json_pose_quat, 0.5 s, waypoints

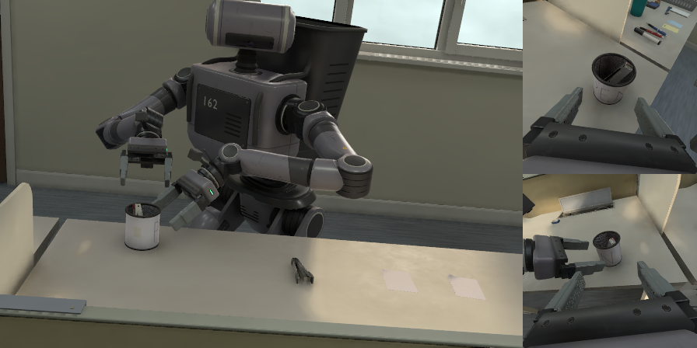R 485 103 106, 55 69 -47, 77 -63 -1, 94. L 512 219 61, 80 -17 -58, -21 -98 -1, 94. Camera 1315 1185 612, -72 -62 -33, -68 73 10
{"right": {"position": [0.485, 0.103, 0.106], "rotation": [0.224, -0.776, -0.365, -0.462], "gripper": 0.094}, "left": {"position": [0.512, 0.219, 0.061], "rotation": [0.043, 0.883, -0.097, 0.458], "gripper": 0.094}}

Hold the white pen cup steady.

{"right": {"position": [0.485, 0.103, 0.107]}, "left": {"position": [0.563, 0.210, 0.034], "rotation": [0.044, 0.882, -0.097, 0.459]}}
